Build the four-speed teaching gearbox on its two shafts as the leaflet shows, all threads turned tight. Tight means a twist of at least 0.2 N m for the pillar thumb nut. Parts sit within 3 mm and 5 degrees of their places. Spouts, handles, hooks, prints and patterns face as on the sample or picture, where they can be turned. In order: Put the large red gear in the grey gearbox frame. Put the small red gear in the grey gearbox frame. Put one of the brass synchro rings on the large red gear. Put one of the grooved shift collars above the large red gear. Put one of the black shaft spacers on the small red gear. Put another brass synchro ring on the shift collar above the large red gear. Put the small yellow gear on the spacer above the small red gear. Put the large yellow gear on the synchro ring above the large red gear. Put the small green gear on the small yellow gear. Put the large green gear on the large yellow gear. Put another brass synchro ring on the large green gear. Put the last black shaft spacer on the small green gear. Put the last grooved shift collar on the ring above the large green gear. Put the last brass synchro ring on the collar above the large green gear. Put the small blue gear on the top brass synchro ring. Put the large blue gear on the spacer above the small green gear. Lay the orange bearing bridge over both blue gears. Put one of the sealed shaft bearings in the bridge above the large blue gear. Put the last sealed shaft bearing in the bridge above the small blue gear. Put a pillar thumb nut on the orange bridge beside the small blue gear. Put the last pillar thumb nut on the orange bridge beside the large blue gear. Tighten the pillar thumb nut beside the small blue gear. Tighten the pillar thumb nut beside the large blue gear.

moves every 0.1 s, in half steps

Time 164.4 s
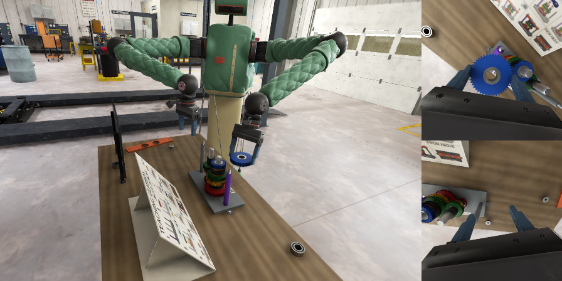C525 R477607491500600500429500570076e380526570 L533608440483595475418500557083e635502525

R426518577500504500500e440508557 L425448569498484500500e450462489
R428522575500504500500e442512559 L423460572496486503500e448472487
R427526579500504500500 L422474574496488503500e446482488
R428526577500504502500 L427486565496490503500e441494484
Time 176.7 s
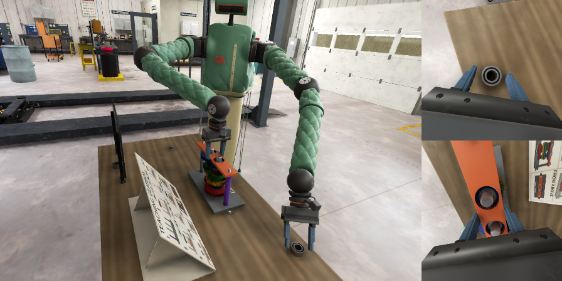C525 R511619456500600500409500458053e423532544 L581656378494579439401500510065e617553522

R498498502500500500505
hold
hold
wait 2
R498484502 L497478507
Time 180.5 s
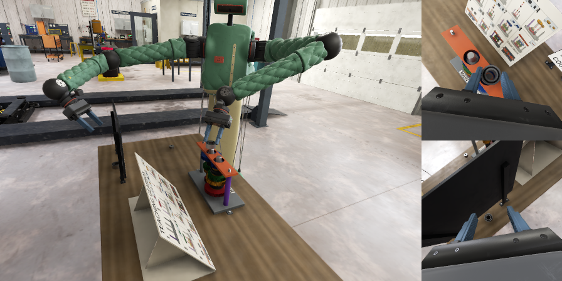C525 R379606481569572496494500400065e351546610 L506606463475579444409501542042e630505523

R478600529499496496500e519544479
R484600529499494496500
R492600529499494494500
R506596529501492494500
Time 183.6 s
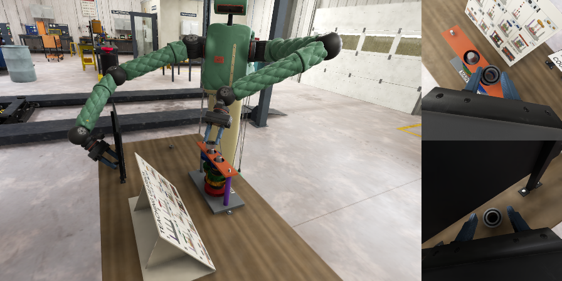C525 R393655491574567502503500400065e359568607 L506606463475579444409501542042e630505523

hold
R500496502500500500500
hold
hold
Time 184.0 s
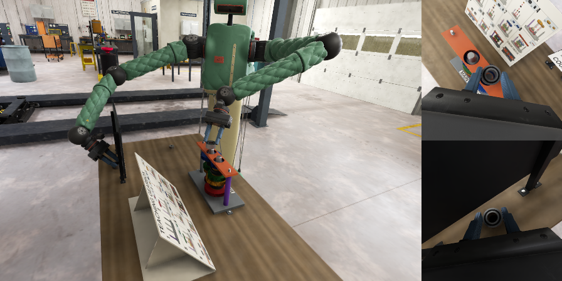C525 R393655491574567502503500400042e359568608 L506606463475579444409501542042e630505523

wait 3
L507500505
L509506505500500502500
L509510505
L507512503500502500500e487514494
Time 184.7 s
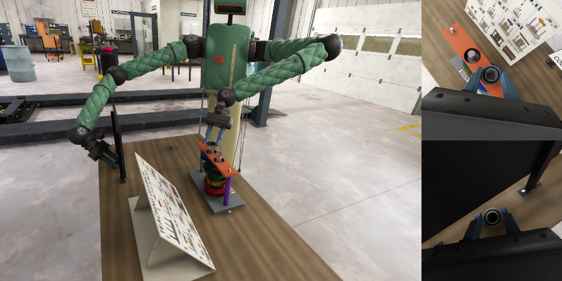C525 R393655491574567502503500400042e359568608 L507607464474579444409500542042e631507523

L502512502500506500500e485508494
L502510502500512500500
L503514504500524500500
L503518504500534500500
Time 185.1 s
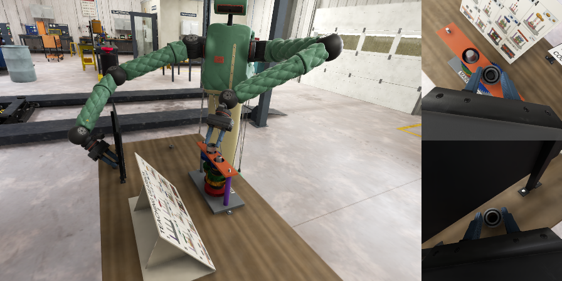C525 R393655491574567502503500400042e359568608 L507609464470578445412500548042e633507524

L502520502502538500500
L502522502504538499500e498506498
L503524504504538499500e495514497
L503524504502538500500e497520496
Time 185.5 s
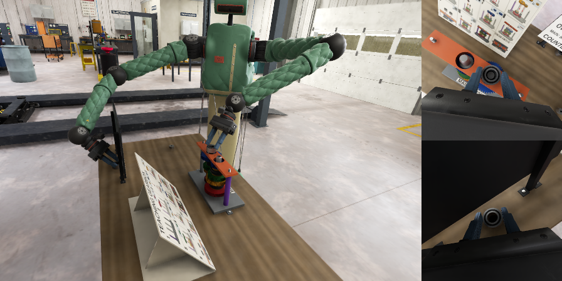C525 R393655491574567502503500400042e359568607 L506611464455578457431500572042e636506525

L503524504502536500500e493520495
L503524504502534498500e489520494
L503526504502528498500e487526492
L503528504500520498500e487528492
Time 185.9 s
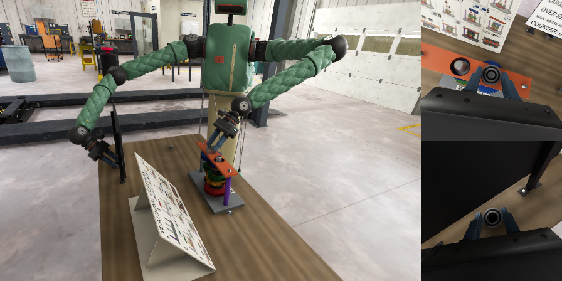C525 R393655491574567502503500400042e359568607 L506612464445578469450499587042e639508526

L503526504500512498500e482526490
Le478522489
hold
hold
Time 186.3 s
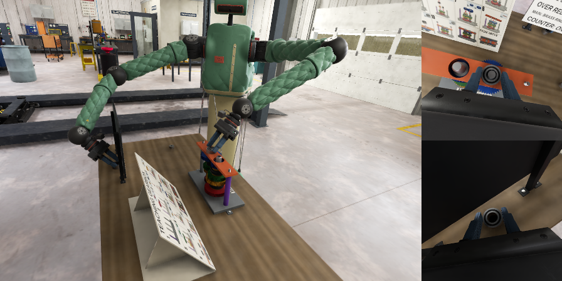C525 R393655491575567502503500400042e359568607 L506613464444578472455500589042e639509526

L503512504502508498500
L503508504502516498500
L503506504502526498500
L503506504500534498500
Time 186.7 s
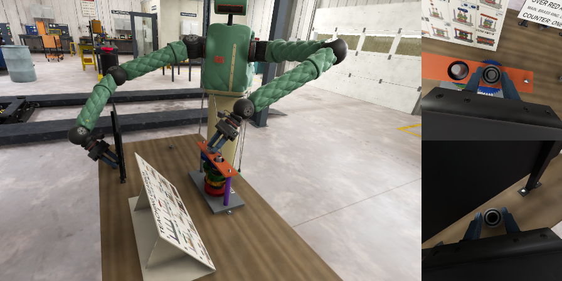C525 R393655491575567502503500400042e359568607 L506614464442578478465500594042e641512526

L503508504500538498500
L503508506500538500500
L503510504502538500500
L503512504502538498500
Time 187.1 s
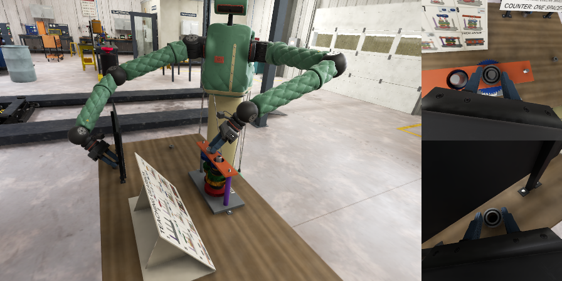C525 R393655491574567502503500400042e359568608 L506614464438578496492499600042e644527527

L503514504500538498500e468556488
L503514506500538500500
L503516506500538500500
L503518504500536498500
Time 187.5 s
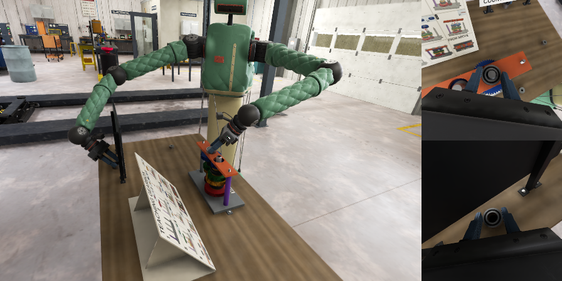C525 R393655491574567502503500400042e359568607 L506614464438577513520499598042e642535526

L503524504499530496500
L503528504500522498500
L503526504500512498500
hold
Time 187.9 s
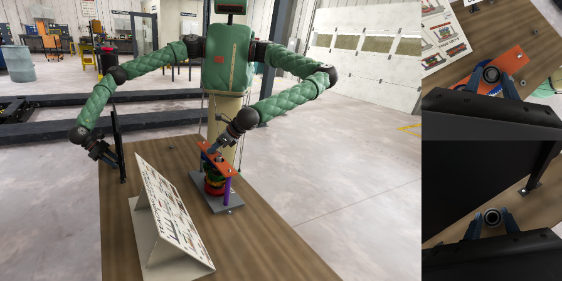C525 R393655491574567502503500400042e359568607 L506615465441577523536499593042e638539525

hold
L503512504499500496510
L503504504499500496508
L503502504
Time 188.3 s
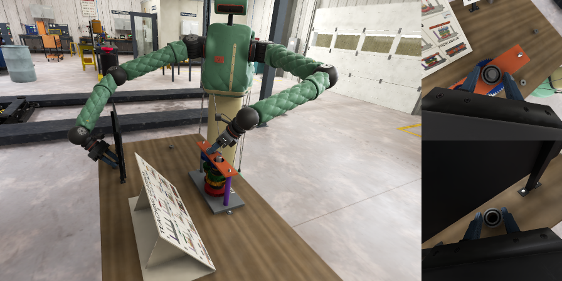C525 R393655491575567502503500400042e359568607 L506615464441578523536499593051e638539525

hold
hold
hold
hold
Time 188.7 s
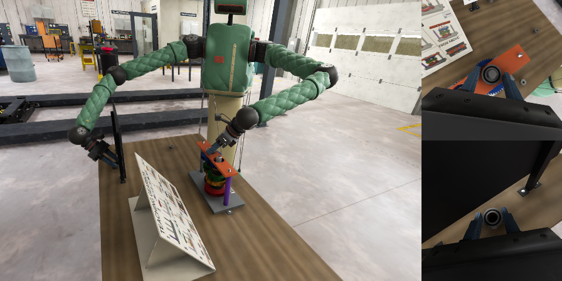C525 R393655491575567502503500400042e359568608 L506615464442578523536500593050e638538525

hold
R494488503 L503486506
R484476502 L503472506
R473452498 L509450505
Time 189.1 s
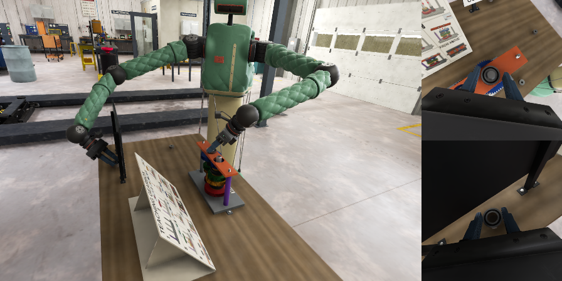C525 R391653491574567502503500400042e358567608 L506613465442578523536499593050e638537525

R467430497 L521438507e502474498
R473408494500502502500 L544444514
R482396490500504502500 L568458521
R496390486 L591474527
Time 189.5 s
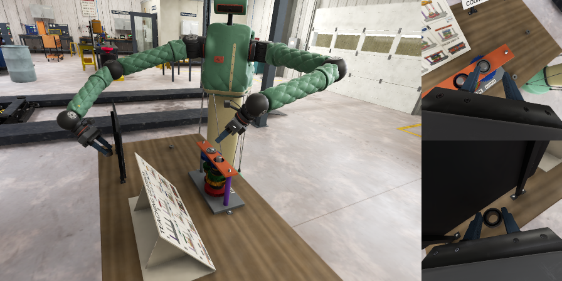C525 R385634489574568501501500400042e354559610 L517601468442578523536499593050e647530529

R500386486500502502500e497460482 L605478529
R504386485500504502500 L610480531e573494542
R504386485498506502500 L610480533
R506392487498506502500 L606478533
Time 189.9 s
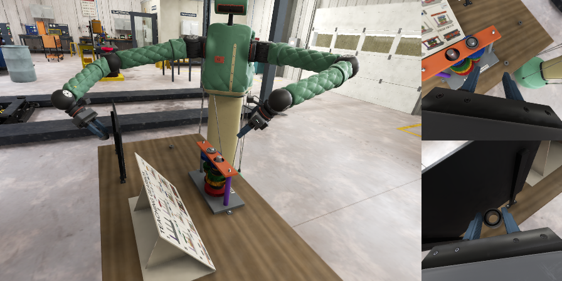C525 R385610485572569498498500400042e351549612 L540597474442578523536500593050e666528539

R512392482500506502500 L606480533
R517392479500508502500 L608480531e559494548
R525394476500510502500 L608480531
R536398469500514500500 L612478532
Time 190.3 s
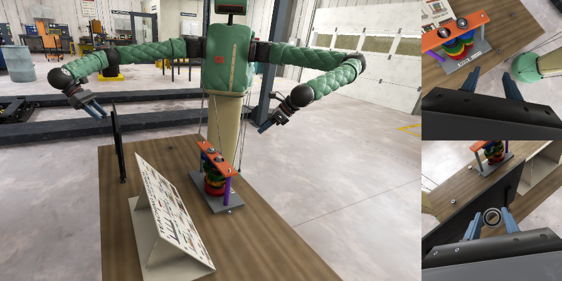C525 R389588480571570494491500400042e349542612 L562593480442578523536499593050e683526553

R552412466500518500500e513474466 L608480531
R572430465500522500500e514478468 L606480531
R590444465500524498500e516486467 L601480530
R599466470497524496500 L585484526
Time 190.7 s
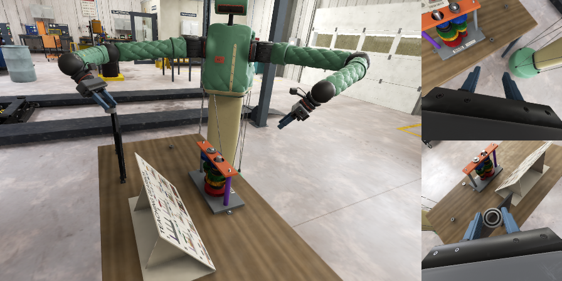C525 R402576473570570484477500403042e350536609 L582590485442578523536499593050e697525568

R601480473497524496500 L568488521
R603490475497524496500 L545490516
R606496477497522494500 L526494510
R606500479497520494500e524504458 L513496504
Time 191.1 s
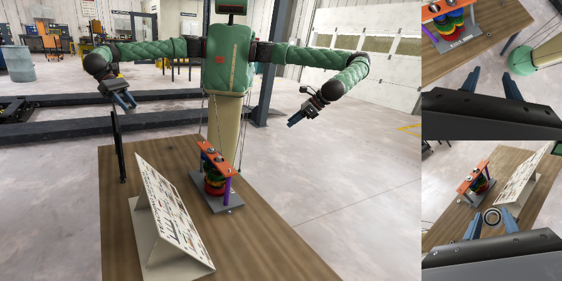C525 R428574466568567469459500409042e352537606 L593588488442578523536499593050e702525575

R604504479499518496500e528498454
R604506477497518496500
R604512477497516496500
R604516477497512496500 L499496504
